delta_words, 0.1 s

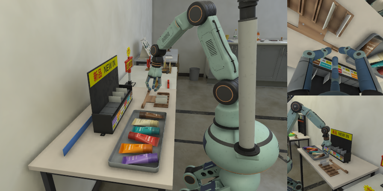R 58 437 1151, -12 99 1, -17 -1 -98, 23, tips 0 -20 146, 17 9 147, -16 10 147. Base. Camera 567, 0 39 92, 100 1 0

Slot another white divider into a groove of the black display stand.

R right 48 down 7 away 23 tipaway 1 tipright 1 close 1t500500500i500500500m500500500 B500500500
